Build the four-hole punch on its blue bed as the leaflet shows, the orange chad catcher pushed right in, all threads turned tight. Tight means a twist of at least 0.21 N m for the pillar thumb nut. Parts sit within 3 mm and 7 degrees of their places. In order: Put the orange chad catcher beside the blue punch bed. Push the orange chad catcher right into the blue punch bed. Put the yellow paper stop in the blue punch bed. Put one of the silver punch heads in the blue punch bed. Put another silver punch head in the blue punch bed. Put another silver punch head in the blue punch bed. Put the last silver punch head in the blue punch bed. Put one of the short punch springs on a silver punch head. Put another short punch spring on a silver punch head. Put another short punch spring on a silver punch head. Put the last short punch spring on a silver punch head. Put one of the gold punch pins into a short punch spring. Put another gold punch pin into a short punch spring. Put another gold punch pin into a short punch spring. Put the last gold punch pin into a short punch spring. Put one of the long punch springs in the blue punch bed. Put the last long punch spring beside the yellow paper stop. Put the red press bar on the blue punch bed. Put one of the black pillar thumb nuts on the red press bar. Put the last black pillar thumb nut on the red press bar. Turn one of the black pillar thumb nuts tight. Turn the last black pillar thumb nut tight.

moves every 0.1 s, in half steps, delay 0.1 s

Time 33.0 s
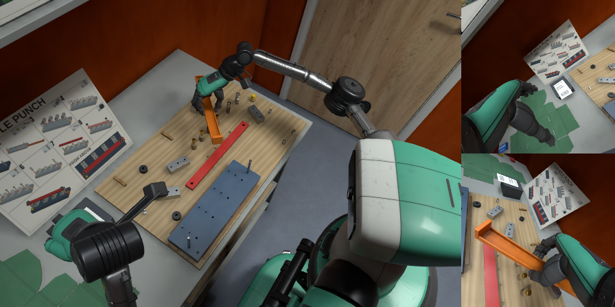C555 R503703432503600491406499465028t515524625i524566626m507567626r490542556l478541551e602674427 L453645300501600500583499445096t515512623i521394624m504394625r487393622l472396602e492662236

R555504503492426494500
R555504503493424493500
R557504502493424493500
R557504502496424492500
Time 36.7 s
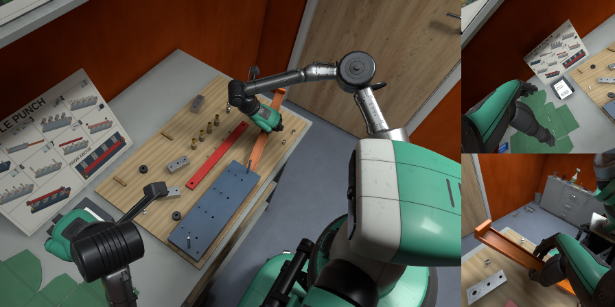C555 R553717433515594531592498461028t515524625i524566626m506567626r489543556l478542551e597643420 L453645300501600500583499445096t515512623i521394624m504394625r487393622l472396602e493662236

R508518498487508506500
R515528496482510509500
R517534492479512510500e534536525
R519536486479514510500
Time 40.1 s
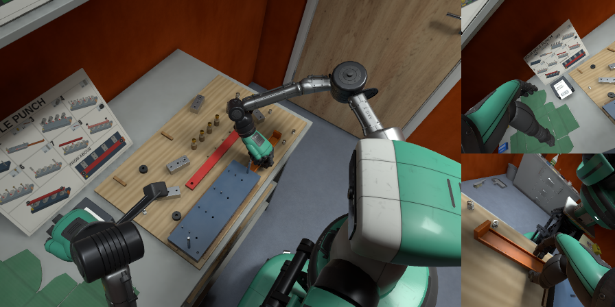C555 R546732406503600499582497443034t515520624i523569626m506570626r489543556l478542551e598656425 L453645300501600500583499445096t515512623i521394624m504394625r487393622l472396602e493662236

Rt500496500
Rr500498507l501498506
hold
Rr500501503l500500503
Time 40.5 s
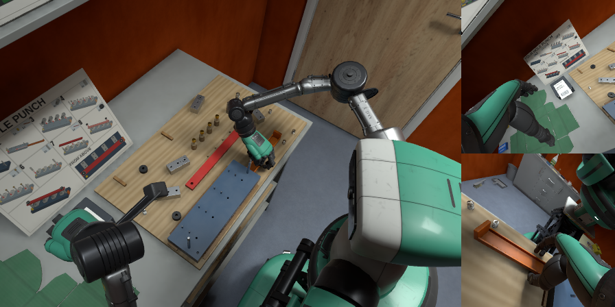C555 R546732406503600499582497443046t515516624i524577626m506577626r490541562l478540556e598656425 L454645300501600500583499445096t515512623i521394624m504394625r487393622l472396602e493662236

Rr500500502l500500502
R500492500r500500502
R500480500l501500501
R502458504l501500501
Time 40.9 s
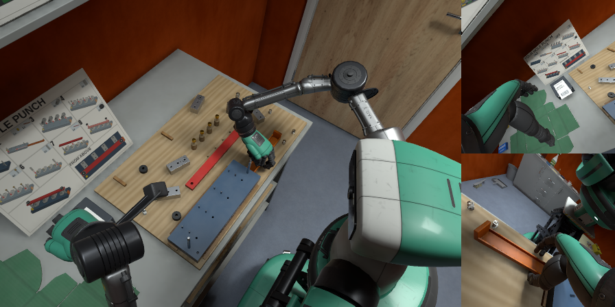C555 R545731406502600499582497443046t515516624i524577626m506578626r490541565l478539559e598656425 L453645300501600500583499445096t515512623i521394624m504394625r487393622l472396602e493662236

R508438513500502500500r500499501e522474503
R519436537498506503500e542478506
R534452571494510506500e557488512
R547476599490514508500e570510518
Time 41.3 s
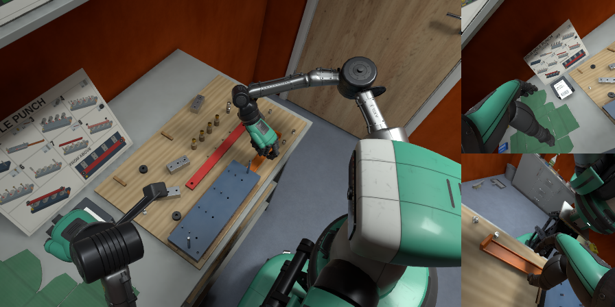C555 R549720413500600497580498440046t515516624i523577626m506578626r490540566l479539560e606652426 L453645299501600500583499445096t515512623i521394624m504394625r487393622l472396602e492662236

R553490615489516509500e568520517
R555502619489516509500e557520512
R556508617489516509500e545520508
R547524599493514507500e527520506
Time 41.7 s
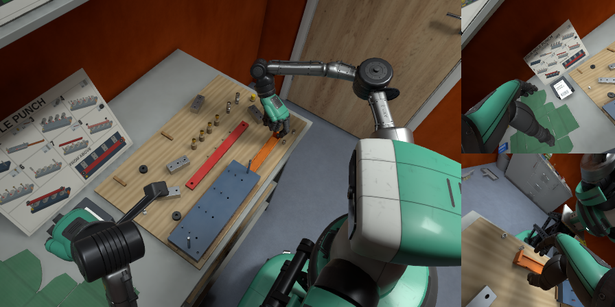C555 R560719435492599489573498431046t515516624i523577626m506578626r490540566l479539560e618656428 L454645300501600500583499444096t515512623i521394624m504394625r487393622l472396602e493662236

R534552568497510505500
R510562528497506505500
R487552487496502507500
R467532452493502507500
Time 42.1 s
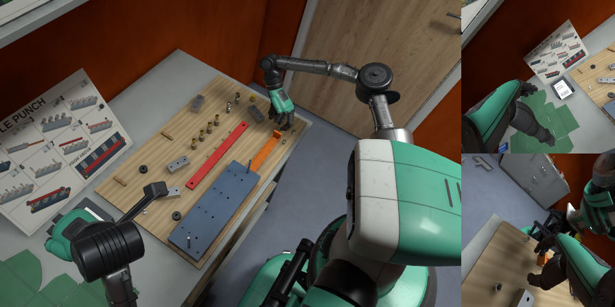C555 R563728444488598486569498428046t515516624i523577626m506578626r490540566l479539560e619660429 L454645300501600500583499445096t515512623i521394624m504394625r487393622l472396602e492662236

R456514432491502511500
R451504426489502512500
R451500426488502514500
R452502424488502514500
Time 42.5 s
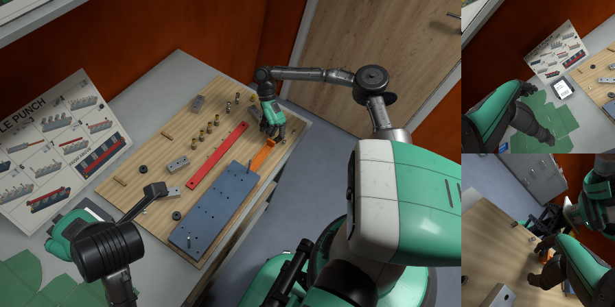C555 R553731429480596479568499427046t515516624i523577626m506578626r490540566l479539560e617663429 L454645300501600500583499445096t515512623i521394624m504394625r487393622l472396602e492662236

R452502424487502513500
R452502424487502513500
R453500427488502514500
R461502440491502511500
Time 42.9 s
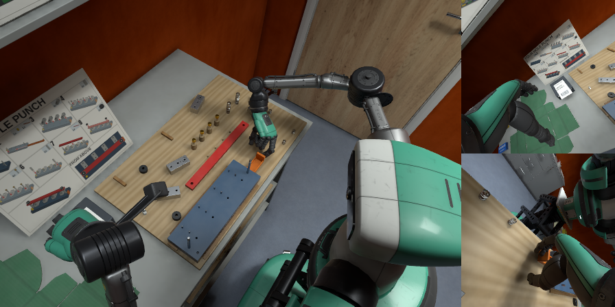C555 R544732415473592473567498426046t515516624i523577626m506578626r490540566l479539560e615664429 L454645300501600500583499445096t515512623i521394624m504394625r487393622l472396602e492662236

R473500458493502507500
R485500476
R493498488498500503500
R499500497
